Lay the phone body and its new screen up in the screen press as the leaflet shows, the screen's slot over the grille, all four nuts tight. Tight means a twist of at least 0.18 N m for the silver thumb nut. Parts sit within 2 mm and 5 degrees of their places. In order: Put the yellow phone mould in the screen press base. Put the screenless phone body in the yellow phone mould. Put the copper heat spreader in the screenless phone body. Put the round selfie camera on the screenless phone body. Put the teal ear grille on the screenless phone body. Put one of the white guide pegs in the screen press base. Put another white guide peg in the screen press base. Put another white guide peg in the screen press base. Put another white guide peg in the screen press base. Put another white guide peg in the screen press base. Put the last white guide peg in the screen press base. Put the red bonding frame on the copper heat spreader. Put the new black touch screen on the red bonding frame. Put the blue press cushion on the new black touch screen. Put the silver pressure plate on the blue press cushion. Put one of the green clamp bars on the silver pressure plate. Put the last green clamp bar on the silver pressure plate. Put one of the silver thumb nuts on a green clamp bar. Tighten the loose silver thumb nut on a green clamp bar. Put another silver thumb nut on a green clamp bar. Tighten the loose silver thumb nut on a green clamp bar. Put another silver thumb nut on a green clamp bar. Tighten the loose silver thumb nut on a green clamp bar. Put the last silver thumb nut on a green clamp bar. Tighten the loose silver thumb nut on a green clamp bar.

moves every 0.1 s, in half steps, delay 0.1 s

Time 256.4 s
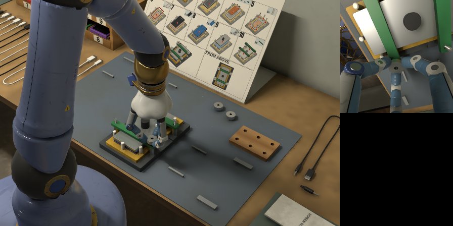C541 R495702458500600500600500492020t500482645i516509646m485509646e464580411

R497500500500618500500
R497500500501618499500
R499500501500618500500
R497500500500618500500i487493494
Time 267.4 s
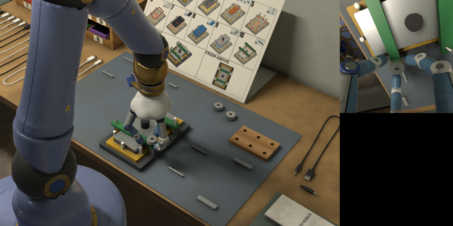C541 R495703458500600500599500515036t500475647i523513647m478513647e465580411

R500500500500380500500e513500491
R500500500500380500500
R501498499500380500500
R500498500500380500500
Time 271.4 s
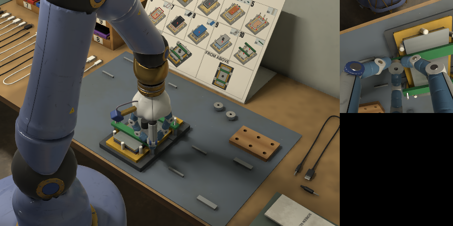C541 R495703458501600499503501600020t500482645i516507646m484510645e468580409

R500498500501620501500
R500498500500620500500
R500498500500618500500
R500498500500620500500
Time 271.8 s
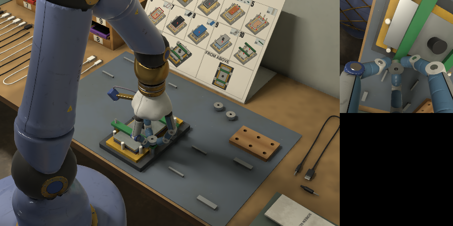C541 R495703458500600499578500562020t500482645i516507646m484509645e466580411

R499498499500620500500
R499498499500618500500i488496494m509491495
R499496499500618500500
R499496499500620500500
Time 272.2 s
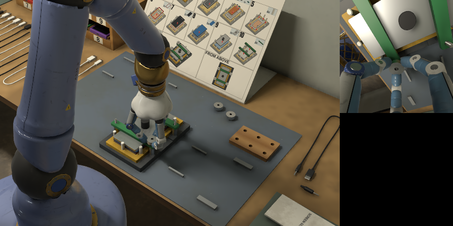C541 R495703458500600500598500481020t500483645i516508646m484510645e465580412

R499498499500620500500
R499498499499620499500e499500499
R499498499499618499500
R499496499500612500500
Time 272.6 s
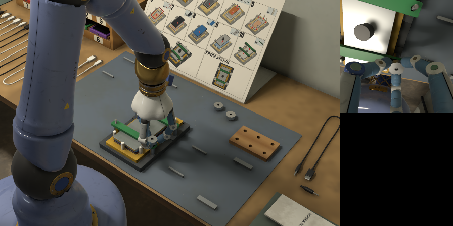C541 R495703458500600499549500413020t500483645i516508646m484509645e464580413

R497496500501572499500
hold
hold
hold
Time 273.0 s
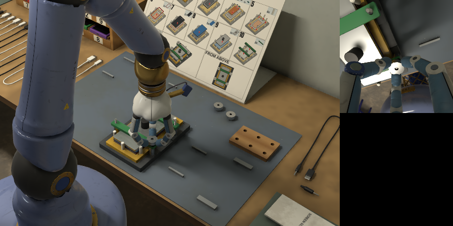C541 R495703458500600500498500400020t500483645i516508646m484509645e463580413

Rt500504498i494498497m504495497
Rt500499500i500499500m501500500
Ri501500500m499500500
Rt500499500i501501500m498501500
Rt500498500i501501500m498501500
Rt500497500i501501499m497501500
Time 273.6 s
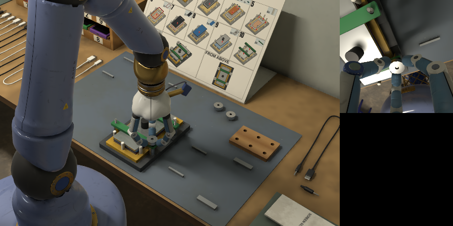C541 R495702458501600500498500400024t500480646i519509647m483510646e463580413

Rt500497500i502502499m497501500
Rm498501500
Ri502502500
Rt500498501i502502501m498501501
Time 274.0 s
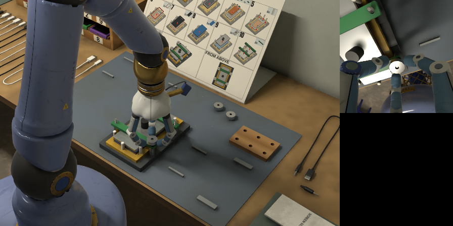C541 R495702458501600500498500400030t500477646i520511646m480511646e463580412

R500500500500474500500t500498501m498501501
R500500500499430501500t500498501
R500500500499396501500t500498500m499501500
R500500500500382500500
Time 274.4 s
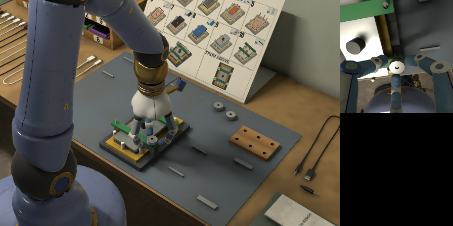C541 R495703458500600499531499405034t500475647i522512646m478512647e463580412

R501500499500380500500
R500500500500380500500
R500500500500380500500
R500500500500382500500
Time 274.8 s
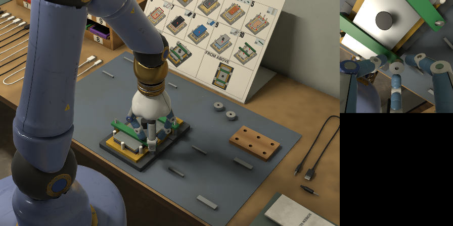C541 R495703458501600499592499462035t500474646i522512647m478513646e464580412

R500498500499382501500
R500500500499382501500
R500500500500382500500
R500500500501380501500e513500491
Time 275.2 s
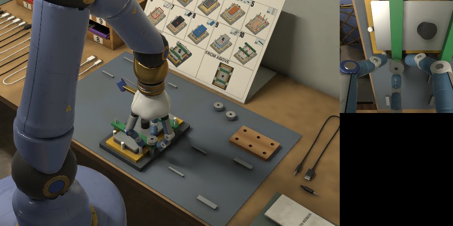C541 R495703458501600499594500535035t500474646i522512647m478513646e465580411

R500498500499380501500
R501500499499380501500
R500500500500380500500
R500500500500382500500
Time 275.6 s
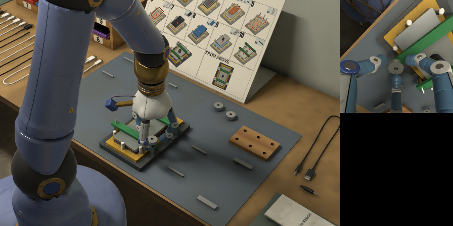C541 R495703458500600499523501597035t500474646i522512647m478513646e468580410

R500500500500382500500
R500500500500382500500
R500498500500380500500
R500498500500380500500e519504488
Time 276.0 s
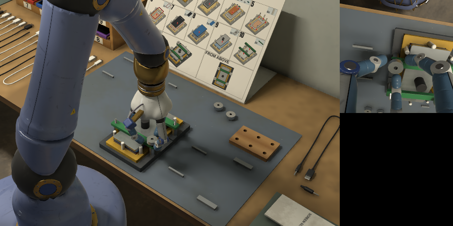C541 R495703458500600500441501581035t500474646i522512647m478513646e469581408

R500500500500382500500
R500500500500382500500
R500500500500382500500
R500500500500382500500
